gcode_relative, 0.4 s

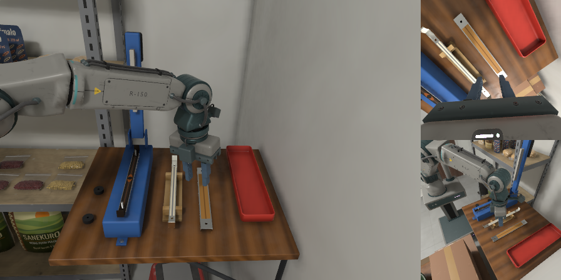R 689 251 117, 11 0 -99, 83 -55 9, 37. Base. Camera 636 -307 575, 12 84 -53, 99 -10 7

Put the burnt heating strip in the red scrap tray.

G91 G1 X-67.8 Y-28.9 Z2.0 A3.6 B-3.7 C-22.0 S28.3
